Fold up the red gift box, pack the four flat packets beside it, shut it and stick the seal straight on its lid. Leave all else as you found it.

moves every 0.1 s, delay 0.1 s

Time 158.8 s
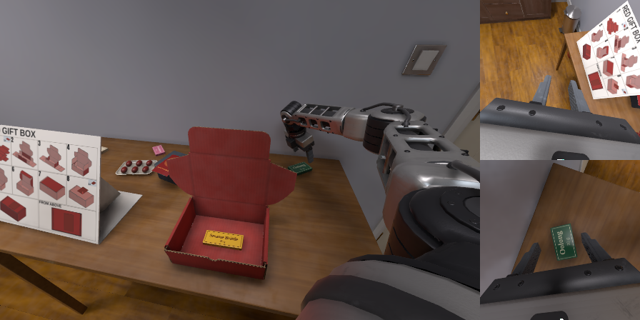C536 R565605403540590517540500409080e575542330 L360535263448577538559500581035e381525177 E461536

R501499500
hold
hold
R497518497
R496536495
R500539498
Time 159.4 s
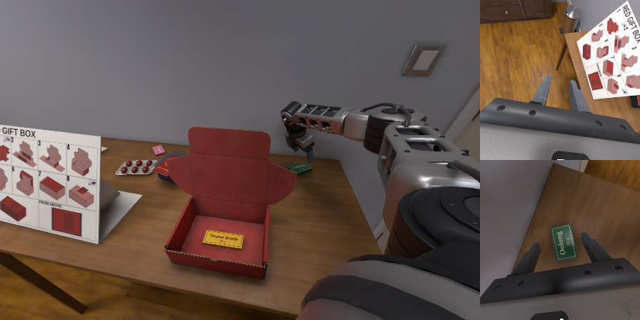C536 R565607403540590518540500409080e575542330 L360535263448577538559500581035e381525178 E461536

R504530501
R503517501
R502506501500500500461
hold
hold
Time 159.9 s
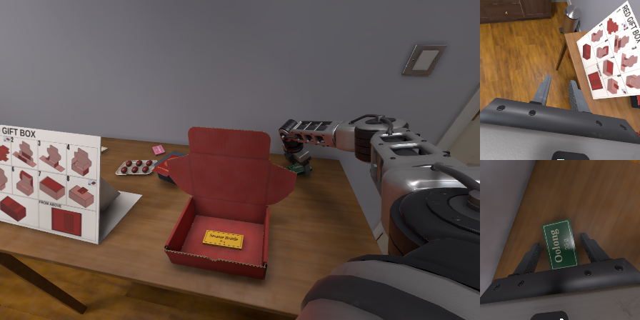C536 R566621402540590517540500408062e571547331 L360535263448577538559500581035e381525177 E461536

hold
R499498500
R500488500
R498474500
R488459501500497502500
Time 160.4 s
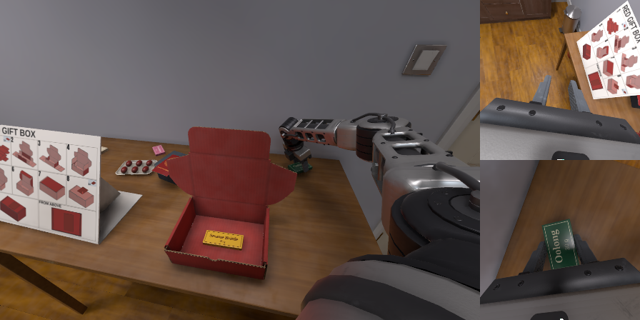C536 R566617403540590517540500408053e572546331 L360535263448577538559500581035e381525177 E461536

R477449503499494503500
R471445504498493504500
R469445502498493504500
R467446500498492503500
R465447497499491503500
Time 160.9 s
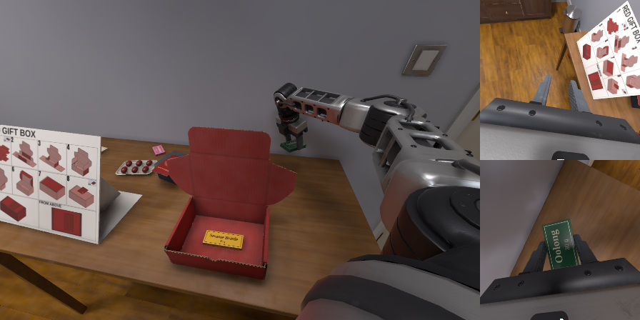C536 R552589404532593520550501414053e573539331 L360535263448577538559500581035e381525177 E461536

R463448494499491504500
R463449491498491504500
R462450489498490503500e484481505
R462452487498489503500
R461453482498488503500
